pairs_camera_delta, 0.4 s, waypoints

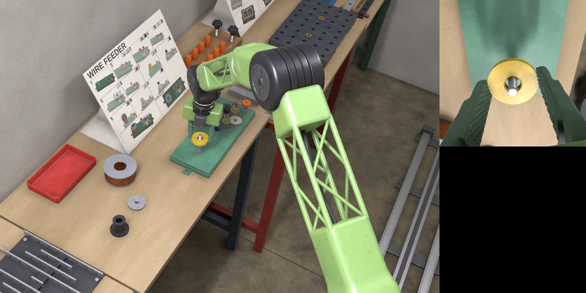R -61 -27 1763, -9 69 72, 97 22 -9, 52. Base. Camera 1352, 9 -69 -72

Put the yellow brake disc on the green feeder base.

position x=-2 y=+5 z=+5 grip=-10 | base forward=+0 left=+0 turn_left=+0.0
